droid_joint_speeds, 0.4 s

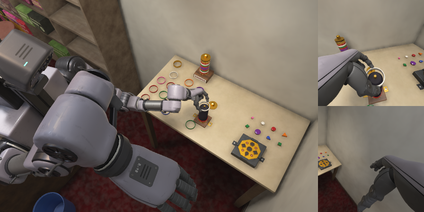R joints 118 -12 34 -2 -115 11, 602 -143 764, 0 0 -100, 100 0 0, 96, tips 15 -12 123, 26 105 124, 5 106 125, -16 106 122, -40 102 103. L joints 19 11 95 -18 -81 86, 587 418 164, 48 -13 -87, -20 -98 4, 37, tips 15 -9 124, 23 -77 126, 5 -45 63, -12 -43 55, -28 -40 51. Torso joints 508. Base. Camera 674 -231 1222, -25 46 -85, 94 34 -9

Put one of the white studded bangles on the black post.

[0.00, 0.00, 0.00, 0.00, 0.00, 0.00, 0.00, 0.000, 0.000, 0.000, 0.000, 0.000, 0.000, 0.000, 0.000, 0.000, 0.000, 0.000, 0.000, 0.000, 0.000, 0.000, -0.11, -0.03, -0.21, -0.06, 0.29, 0.12, 0.77, 0.003, 0.001, 0.000, 0.000, 0.000, 0.000, 0.000, 0.000, 0.000, 0.000, 0.000, 0.000, 0.000, 0.000, 0.000, 0.000, 0.000, 0.000, 0.000]
